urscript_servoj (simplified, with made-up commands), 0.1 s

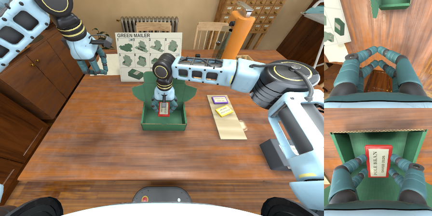R joints 94 14 -99 83 95 -83 -21, 485 -9 109, 0 -1 -100, 3 100 -1, 48, tips 19 -31 130, 19 34 131, -19 33 131, -19 -31 131. L joints 96 50 -69 98 88 -106 46, 511 233 297, 21 0 -98, -98 3 -21, 0, tips 19 5 130, 19 -8 131, -19 -6 130, -19 7 131. Torso joints 624. Base. Head 0 52. Camera 130 2 557, 62 0 -79, 0 -100 0
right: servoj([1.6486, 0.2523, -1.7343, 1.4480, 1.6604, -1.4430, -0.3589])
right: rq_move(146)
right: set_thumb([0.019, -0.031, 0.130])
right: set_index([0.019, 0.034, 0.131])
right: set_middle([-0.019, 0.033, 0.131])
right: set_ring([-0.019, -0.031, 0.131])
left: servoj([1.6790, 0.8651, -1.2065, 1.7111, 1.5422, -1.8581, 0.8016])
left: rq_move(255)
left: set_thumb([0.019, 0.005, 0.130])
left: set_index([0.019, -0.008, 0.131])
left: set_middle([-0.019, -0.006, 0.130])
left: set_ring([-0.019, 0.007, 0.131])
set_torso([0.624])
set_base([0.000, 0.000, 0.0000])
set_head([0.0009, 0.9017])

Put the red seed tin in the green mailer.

right: servoj([1.6391, 0.2493, -1.7397, 1.4476, 1.6498, -1.4291, -0.3579])
right: rq_move(180)
right: set_thumb([0.019, -0.003, 0.120])
right: set_index([0.019, -0.010, 0.112])
right: set_middle([-0.019, -0.011, 0.111])
right: set_ring([-0.019, 0.011, 0.112])
left: set_thumb([0.019, 0.002, 0.129])
left: set_index([0.019, -0.005, 0.129])
left: set_middle([-0.019, -0.003, 0.129])
left: set_ring([-0.019, 0.004, 0.129])
